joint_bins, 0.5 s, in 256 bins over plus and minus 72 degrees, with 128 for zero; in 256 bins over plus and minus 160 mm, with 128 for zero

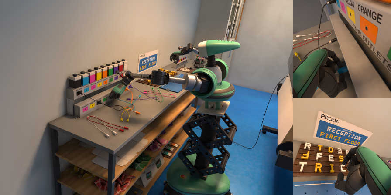R joints 47 84 -12 127 64 -83 65, 490 -339 227, 24 11 -96, 89 -42 17, 12, tips 17 28 107, 17 66 108, 6 43 75, -10 41 66, -22 39 60. L joints 108 39 -114 72 61 -84 138, 670 361 37, 35 3 -94, 5 -100 -1, 6, tips 14 -33 105, 18 -63 108, 7 -45 64, -10 -42 56, -22 -42 51. Torso joints 206. Base. Camera -280 1702 756, 41 -83 -39, -88 -47 9

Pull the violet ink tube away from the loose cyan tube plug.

128 128 128 128 128 128 128 32 128 128 128 128 128 128 128 128 128 128 128 128 128 128 128 132 137 128 143 125 125 130 35 130 129 129 127 127 129 128 129 135 128 130 134 129 129 134 128 128 128 128
